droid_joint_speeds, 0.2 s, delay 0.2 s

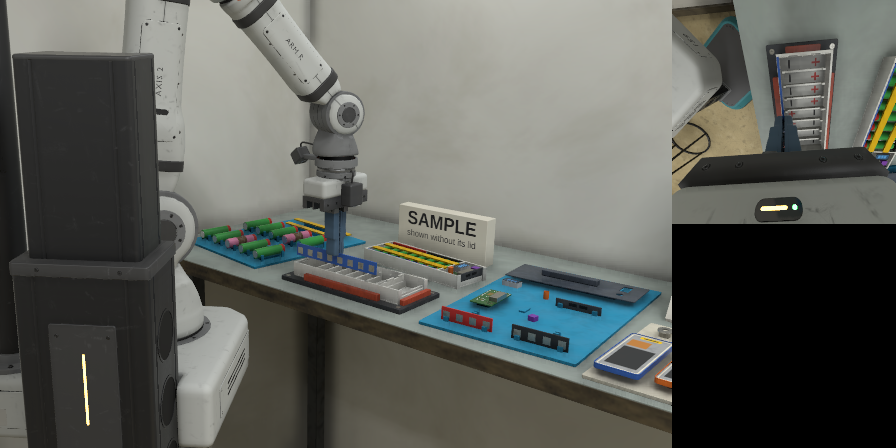R joints 56 0 139 0 42 -110, 233 -256 895, 0 0 -100, 81 -59 0, 1. Torso joints 400. Camera -1035 -352 1257, 97 7 -25, 8 -100 1

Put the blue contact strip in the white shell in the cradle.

[0.11, 0.12, 0.02, 0.26, -0.10, -0.27, 1.00, 0.000]
